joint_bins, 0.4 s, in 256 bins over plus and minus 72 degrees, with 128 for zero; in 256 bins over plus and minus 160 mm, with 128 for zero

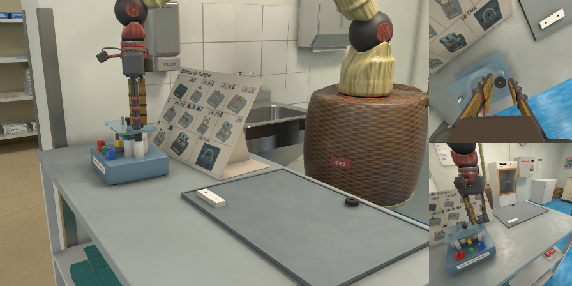R joints 34 38 22 64 0 56 -167, 629 -409 164, 0 0 -100, 74 68 0, 37. Torso joints 313. Camera 1337 393 401, -76 -58 -28, -61 79 0

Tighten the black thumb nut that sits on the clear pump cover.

128 128 128 128 128 128 128 33 128
